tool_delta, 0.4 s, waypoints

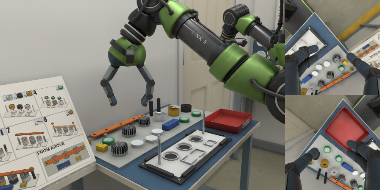R 361 155 1028, 1 100 2, 8 1 -100, 60, tips 0 -39 145, 12 38 146, -12 38 146. L -39 152 570, -1 100 1, -100 -1 -5, 60, tips 0 39 145, 12 -38 147, -12 -38 147. Base. Camera 375, -1 24 97, 100 4 0

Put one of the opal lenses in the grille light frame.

R500501548500500500501t500500500i500500500m500500500 L498499549500500500501t500501500i500500500m500500500 B500500500
